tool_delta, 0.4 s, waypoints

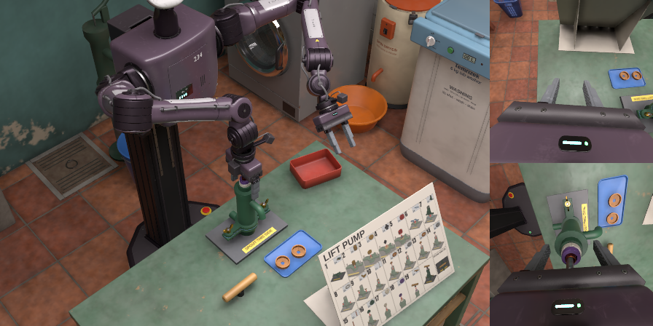R -38 1327 1219, 0 100 0, 62 0 -78, 86. L 273 1336 1384, 38 70 -61, -85 0 -53, 46. Base. Camera 1547, -2 71 70, 100 3 0

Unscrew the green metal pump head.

R500500506499500499500 L500500499500500501500 B500500500
